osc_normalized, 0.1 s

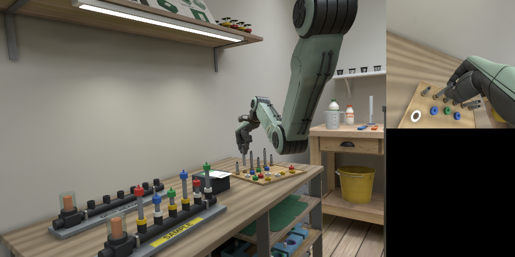R 431 -582 122, 3 -4 -100, 69 -72 5, 0, tips 20 43 148, 22 70 150, 8 53 83, -13 48 74. Base. Camera 102 762 378, 40 -91 -10, -92 -40 -6

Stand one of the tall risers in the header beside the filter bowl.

[0.048, 0.081, 0.096, 0.000, 0.000, 0.000, 1.00, 0.000, 0.000, 0.000, 0.000, 0.000, 0.000, 0.000, 0.000, -0.011, 0.000, 0.003, -0.011, 0.000, 0.000, 0.000]
